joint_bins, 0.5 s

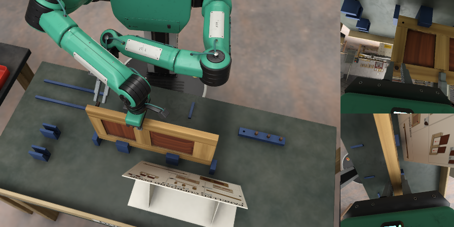R joints 120 5 -116 73 -54 80 -24, 635 31 253, 0 0 -100, 99 -15 0, 21. L joints 98 4 -93 113 36 -96 99, 554 -126 248, 86 -13 -49, 15 99 0, 20. Torso joints 505. Base. Camera 1111 188 1244, -47 -6 -88, -11 99 -1

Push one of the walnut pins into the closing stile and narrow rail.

128 128 128 128 128 128 128 1 128 128 128 129 128 128 129 0 128 128 128 128
